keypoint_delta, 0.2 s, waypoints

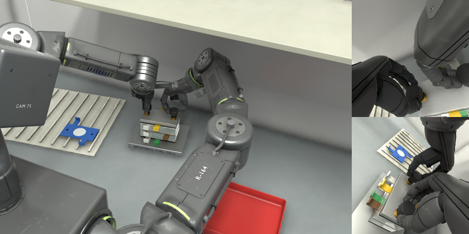R 21 651 854, -1 100 0, -94 -1 35, 21, tips 15 22 104, 20 55 105, 5 56 105, -9 34 48, -18 34 44. L -61 650 873, 0 100 1, 13 1 -99, 21, tips 10 -21 104, 20 -55 106, 5 -55 105, -8 -34 48, -18 -35 43. Base. Camera 1575, 2 62 78, 100 -4 0

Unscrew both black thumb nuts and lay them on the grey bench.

R500500501486499505514500494t498507498i500496499m500497499r500501499l500501499 L502499500498500513502500483t503492499i499505499m500503499r500499500l500500499 B500500500
